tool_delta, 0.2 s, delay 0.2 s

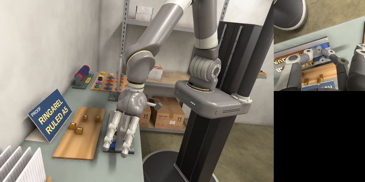R 17 405 532, -3 100 -7, -30 -7 -95, 12, tips 0 -20 176, 30 120 161, 0 15 177, -30 124 157. Base. Camera 463, 5 39 92, 99 -13 0

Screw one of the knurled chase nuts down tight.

R500500500500507409488t500506498i500494504m500492497r500493506 B500500500
